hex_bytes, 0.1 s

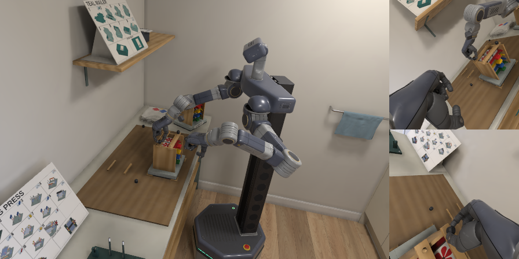R -115 792 1290, 1 100 0, -95 0 -31, 6, tips 15 31 124, 16 59 124, 7 45 63, -10 43 56, -22 41 51. L 55 667 1012, -20 97 16, 76 26 -59, 19, tips 16 -23 107, 17 -71 107, 6 -43 74, -10 -40 66, -21 -39 60. Base. Camera 1024, 5 48 88, 100 -9 0

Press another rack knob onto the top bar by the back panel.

7FE7FE7CA800800800FFF800800800800800800800800800800800800800800800800800800800800800CD3800800800800800800800800800800800800800800800800800800
